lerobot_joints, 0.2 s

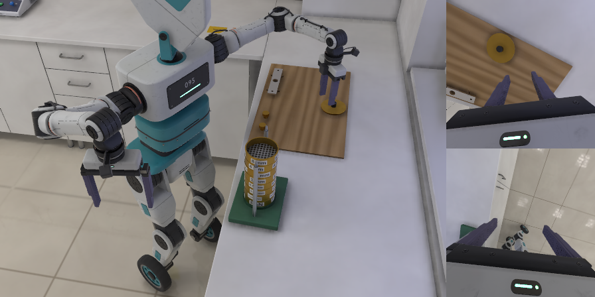R joints 158 59 -136 71 -67 115 -124, 398 -501 353, 0 0 -100, -79 -62 0, 128. L joints 111 76 -104 92 96 -97 -104, 428 477 136, 0 -1 -100, 87 -49 0, 60. Torso joints 392. Base. Camera 1128 -914 1265, -49 54 -68, 75 66 -3
{"right_j1.pos": 157.7, "right_j2.pos": 59.4, "right_j3.pos": -135.5, "right_j4.pos": 71.3, "right_j5.pos": -67.0, "right_j6.pos": 114.8, "right_j7.pos": -124.1, "right_grip.pos": 100, "left_j1.pos": 111.4, "left_j2.pos": 76.5, "left_j3.pos": -103.5, "left_j4.pos": 92.0, "left_j5.pos": 95.7, "left_j6.pos": -97.3, "left_j7.pos": -103.9, "left_grip.pos": 47, "t1.pos": 391.7, "forward.pos": 0.0, "left.pos": 0.0, "turn_left.pos": 0.0}

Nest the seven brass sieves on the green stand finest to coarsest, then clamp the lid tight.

{"right_j1.pos": 157.7, "right_j2.pos": 59.4, "right_j3.pos": -135.5, "right_j4.pos": 71.3, "right_j5.pos": -67.0, "right_j6.pos": 114.8, "right_j7.pos": -124.1, "right_grip.pos": 100, "left_j1.pos": 107.9, "left_j2.pos": 80.0, "left_j3.pos": -103.6, "left_j4.pos": 85.8, "left_j5.pos": 92.7, "left_j6.pos": -94.2, "left_j7.pos": -117.7, "left_grip.pos": 41, "t1.pos": 391.7, "forward.pos": 0.0, "left.pos": 0.0, "turn_left.pos": 0.0}
